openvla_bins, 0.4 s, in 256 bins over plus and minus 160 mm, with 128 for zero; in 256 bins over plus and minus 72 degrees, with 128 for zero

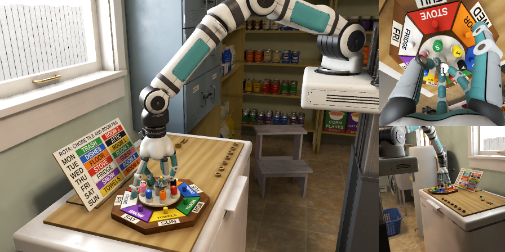R -92 166 996, 2 95 32, 92 11 -37, 23, tips 0 -18 147, 89 -29 145, 12 17 146, -12 17 147, -89 -29 145. Base. Camera 568, -1 -95 -32

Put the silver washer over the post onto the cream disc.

128 131 128 128 128 129 13 128 126 129 133 126 125 129 130 129 127 129 129 122 126 125 128 128 128
